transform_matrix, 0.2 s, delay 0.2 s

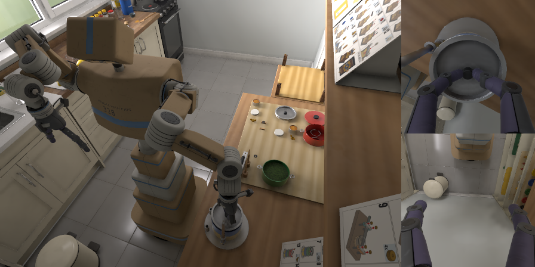R 345 -29 392, 0 0 -100, 0 100 0, 126, tips 0 -74 146, 0 74 147. L 313 526 126, 0 0 -100, 81 59 0, 12, tips 0 14 145, 0 -15 146. Base. Camera 651 597 957, -62 -27 -74, -32 94 -7
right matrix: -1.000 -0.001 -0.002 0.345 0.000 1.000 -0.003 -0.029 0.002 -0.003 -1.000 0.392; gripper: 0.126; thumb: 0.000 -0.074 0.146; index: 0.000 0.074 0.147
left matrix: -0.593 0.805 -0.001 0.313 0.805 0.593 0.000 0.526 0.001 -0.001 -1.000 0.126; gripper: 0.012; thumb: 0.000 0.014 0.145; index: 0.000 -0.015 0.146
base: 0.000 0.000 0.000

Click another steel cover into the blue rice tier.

right matrix: -1.000 0.000 -0.001 0.345 0.000 1.000 -0.003 -0.029 0.001 -0.003 -1.000 0.392
left matrix: -0.593 0.805 0.000 0.314 0.805 0.593 0.002 0.526 0.001 0.001 -1.000 0.123; gripper: 0.000; thumb: 0.000 0.001 0.140; index: 0.000 0.004 0.137
